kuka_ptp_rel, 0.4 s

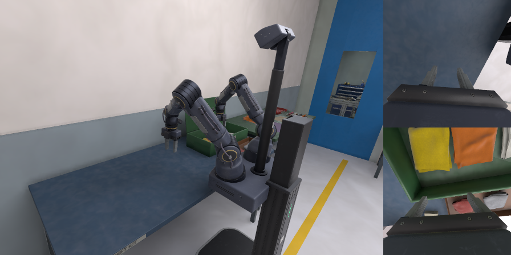R joints -32 47 -62 93 23 62 -26, 469 -292 986, -11 1 -99, -8 -100 -1, 100. L joints 48 23 53 114 -44 62 -52, 393 269 1012, 0 0 -100, -98 -17 0, 50. Torso joints 570. Base. Camera -420 956 1523, 65 -68 -33, -71 -71 6

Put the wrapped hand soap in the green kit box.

R: PTP_REL {A1 -9.91, A2 -1.14, A3 -2.92, A4 10.24, A5 0.32, A6 -1.44, A7 5.48}
R: GRIP(103.2)
L: PTP_REL {A1 -0.01, A2 -0.02, A3 0.03, A4 -0.06, A5 0.05, A6 0.07, A7 -0.04}
